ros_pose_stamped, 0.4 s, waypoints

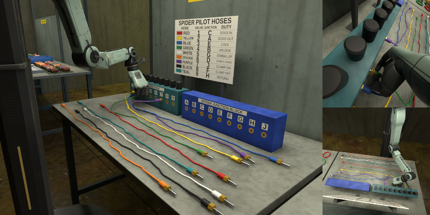R 486 280 54, 6 36 -93, 23 -91 -34, 4, tips 22 39 128, 24 70 131, 8 54 76, -13 52 67. Base. Camera 62 -1089 415, 36 89 -29, 93 -38 0
pose: {position: {x: 0.4862, y: 0.2798, z: 0.0538}, orientation: {x: -0.976, y: -0.109, z: -0.051, w: 0.180}}
gripper: {position: 0.0041}
thumb: {thumb_x: 0.0222, thumb_y: 0.0393, thumb_z: 0.1285}
index: {index_x: 0.0241, index_y: 0.0704, index_z: 0.1313}
middle: {middle_x: 0.0082, middle_y: 0.0545, middle_z: 0.0757}
ring: {ring_x: -0.0135, ring_y: 0.0518, ring_z: 0.0673}
base: {forward: 0.0000, left: 0.0000, turn_left: 0.000}

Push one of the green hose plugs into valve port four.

pose: {position: {x: 0.4556, y: 0.2723, z: 0.0540}, orientation: {x: -0.974, y: -0.115, z: -0.062, w: 0.183}}
gripper: {position: 0.0000}
thumb: {thumb_x: 0.0221, thumb_y: 0.0440, thumb_z: 0.1284}
index: {index_x: 0.0244, index_y: 0.0698, index_z: 0.1304}
middle: {middle_x: 0.0082, middle_y: 0.0525, middle_z: 0.0897}
ring: {ring_x: -0.0135, ring_y: 0.0488, ring_z: 0.0793}
